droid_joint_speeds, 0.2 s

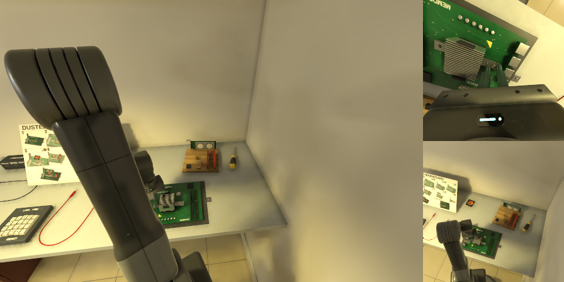R joints -6 26 115 0 38 1, 394 -28 42, 0 0 -100, -10 100 0, 13. Torso joints 432. Base. Camera -92 -42 651, 72 -39 -57, -48 -88 0

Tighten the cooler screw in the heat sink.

[-0.05, -0.01, 0.02, -0.01, -0.01, -1.92, 0.79, 0.000, 0.000, 0.000, 0.00]
